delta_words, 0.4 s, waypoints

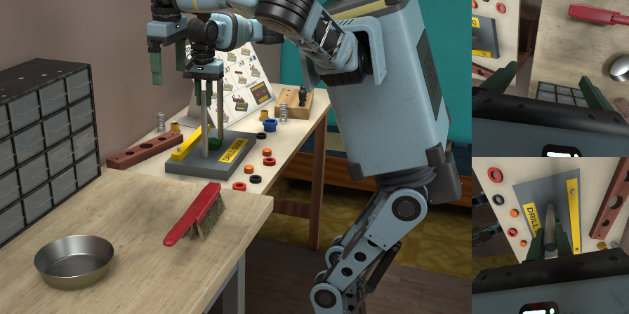R -94 574 1727, 0 100 0, -96 0 28, 19. L -151 381 1358, 0 100 0, -35 0 -94, 110. Base. Camera 786, 0 40 92, 100 0 0

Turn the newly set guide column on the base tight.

R left 1 down 3 cw 10 open 11 L left 1
